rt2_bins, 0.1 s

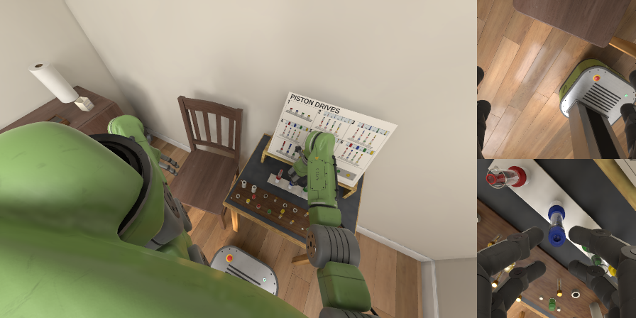R 536 -36 123, 0 0 -100, 70 -71 0, 22, tips 18 -19 147, 18 19 147, -18 19 147, -18 -19 147. L 259 504 185, 0 0 -100, 51 -86 0, 126, tips 18 74 147, 18 -74 147, -18 -74 147, -18 74 147. Base. Camera 95 35 827, 49 26 -84, 47 -88 0

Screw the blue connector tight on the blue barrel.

0 128 127 128 128 128 128 223 128 130 128 128 126 128 128 125 128 128 130 128 128 128 128 128 128 128 0 128 128 128 128 128 128 128 128 128 128 128 128 128 128 128
